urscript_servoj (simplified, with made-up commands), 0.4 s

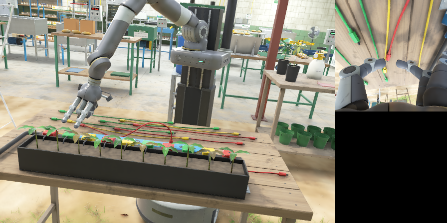R joints 24 59 0 90 -28 26 -21, 632 -302 48, 12 -21 -97, 98 17 8, 24, tips 0 -25 158, 30 125 157, 0 23 160, -30 125 157. Torso joints 875. Base. Camera 1640 534 572, -87 -36 -34, -41 91 9
servoj([0.4220, 1.0211, -0.0044, 1.5635, -0.4902, 0.4458, -0.3588])
rq_move(214)
set_thumb([0.000, -0.025, 0.158])
set_index([0.030, 0.125, 0.157])
set_middle([0.000, 0.023, 0.160])
set_ring([-0.030, 0.125, 0.157])
set_torso([0.875])
set_base([0.000, 0.000, 0.0000])

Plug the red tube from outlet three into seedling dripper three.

servoj([0.4037, 1.0489, -0.0233, 1.5409, -0.4738, 0.4459, -0.3160])
set_base([0.000, 0.000, 0.0002])
